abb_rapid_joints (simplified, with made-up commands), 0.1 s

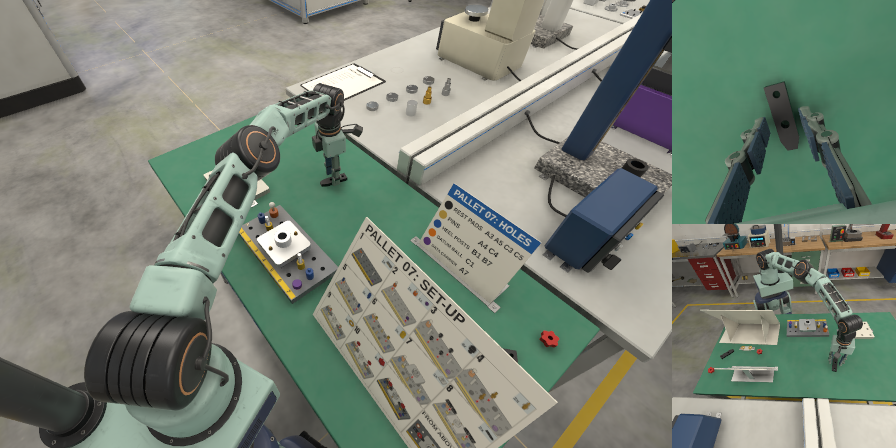R joints -22 82 -42 31 45 70 39, 740 142 895, 8 2 -100, -63 -77 -7, 42. Torso joints 447. Base. Camera 11 -274 1655, 56 31 -77, 47 -88 -2
MoveAbsJ [-21.6,82.3,-42.0,31.5,44.6,69.6,39.3], v10, fine, tool0;
g_MoveTo 41.6;
Set_torso [447.1];
Set_base [0.0,0.0,0.0];

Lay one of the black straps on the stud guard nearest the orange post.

MoveAbsJ [-21.5,83.1,-41.7,31.2,44.6,68.9,39.3], v80, fine, tool0;
Set_base [0.1,0.2,0.0];
